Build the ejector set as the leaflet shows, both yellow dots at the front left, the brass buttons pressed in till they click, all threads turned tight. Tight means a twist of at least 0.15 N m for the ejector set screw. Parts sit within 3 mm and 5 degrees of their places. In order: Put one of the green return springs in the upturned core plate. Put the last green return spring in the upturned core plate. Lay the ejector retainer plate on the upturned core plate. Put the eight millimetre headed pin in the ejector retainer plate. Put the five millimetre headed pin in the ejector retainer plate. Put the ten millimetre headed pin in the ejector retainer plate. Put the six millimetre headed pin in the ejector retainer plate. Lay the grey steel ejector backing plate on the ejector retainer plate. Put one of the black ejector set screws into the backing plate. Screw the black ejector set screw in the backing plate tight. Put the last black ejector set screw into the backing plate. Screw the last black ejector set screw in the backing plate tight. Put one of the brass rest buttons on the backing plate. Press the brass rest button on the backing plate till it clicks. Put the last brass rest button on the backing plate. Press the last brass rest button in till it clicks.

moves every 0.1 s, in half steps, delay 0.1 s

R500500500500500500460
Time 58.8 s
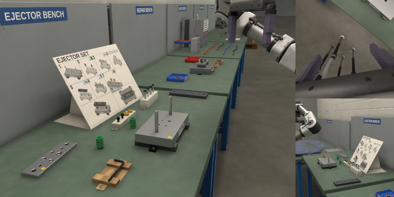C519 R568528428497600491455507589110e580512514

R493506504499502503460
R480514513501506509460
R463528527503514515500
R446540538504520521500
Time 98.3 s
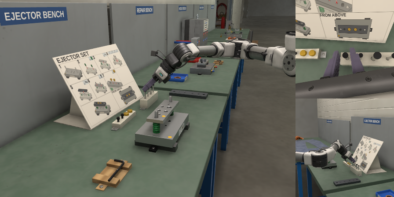C519 R495591533429570511516500599024e612555577

R500500500
hold
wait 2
R500500500500500500476
hold
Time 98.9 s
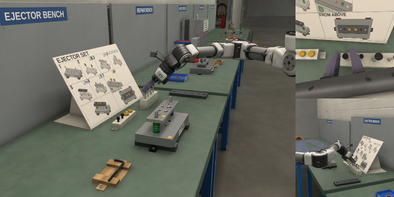C519 R494592534429570511516500599024e612555577

hold
hold
hold
hold
R500490500
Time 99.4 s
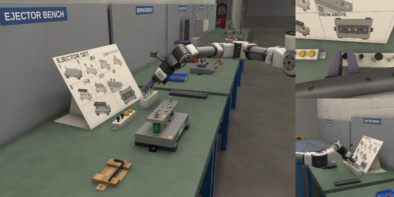C519 R494592534429570511516500599012e612555577

R500474500
R500454500
R500440500
R502434484
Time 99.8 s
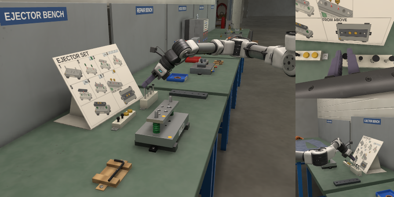C519 R494586534429570511516500599012e612553577

R506438458500496500500
R511452426500492500500e478462488
R515468402499488498500
R514476390499486498500
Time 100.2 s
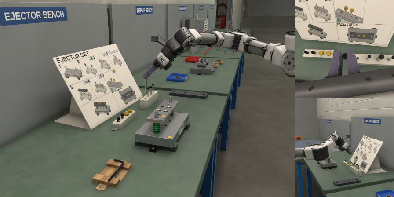C519 R496574523429570509512500599012e609545575

R516480386500486500500
R516480386500486500500
R516480386500486500500
R516480386500486500500
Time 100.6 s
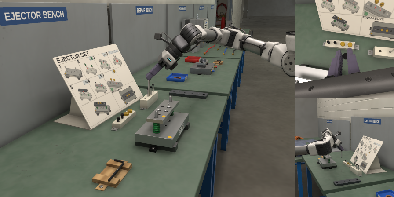C519 R499570502429570502503500600012e599540569

R516480386500488500500
R516478386500486500500
R516478386500486500500
R515482392498488501500
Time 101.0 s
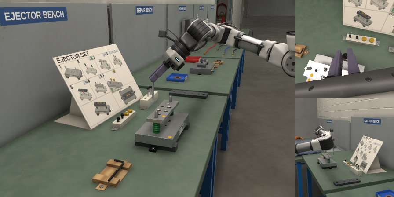C519 R503566477429570496493500600012e587535560

R513490403498488501500
R510504429
R505520463500496500500
R502522489
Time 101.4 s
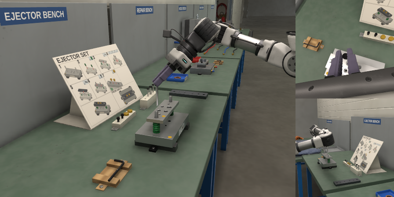C519 R506564456429570490485500599012e577532549

R500512500500498500500
R500502500
R500500500
hold
hold
